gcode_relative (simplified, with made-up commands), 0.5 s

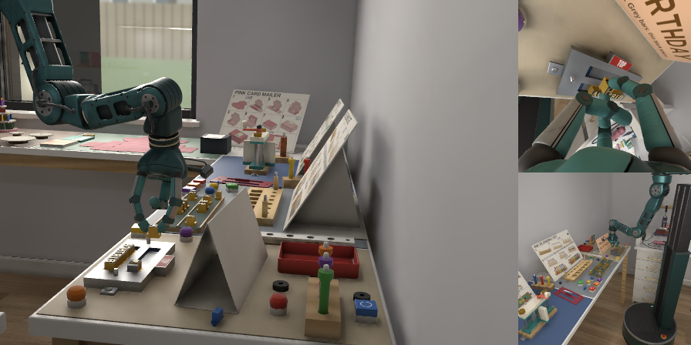R 355 -295 72, -15 -38 -91, -35 -84 41, 26, tips 0 30 107, 14 8 154, -15 9 155. Base. Camera 281 -1251 372, 27 94 -20, 96 -27 4

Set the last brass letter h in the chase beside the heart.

G91 G1 X-26.9 Y-51.0 Z-19.7 A-0.1 B-0.3 C0.5 S10.6
